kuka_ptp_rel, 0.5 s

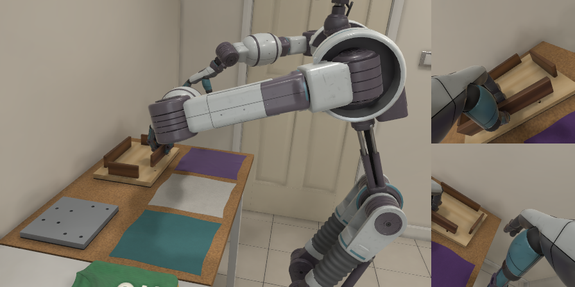R joints 90 85 -79 122 58 -55 48, 611 -428 219, 0 1 -100, 100 -2 0, 119, tips 21 -14 152, 30 130 154, 6 130 155. L joints 93 15 -97 100 32 -81 92, 685 -155 84, 5 0 -100, -100 2 -5, 7, tips 21 -40 153, 30 -66 155, 5 -68 154. Torso joints 503. Base. Camera 209 1259 697, 17 -92 -36, -98 -20 6

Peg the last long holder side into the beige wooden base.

L: PTP_REL {A1 -1.14, A2 -0.10, A3 0.36, A4 -1.14, A5 -0.49, A6 0.66, A7 0.98}
L: GRIP(0.0)
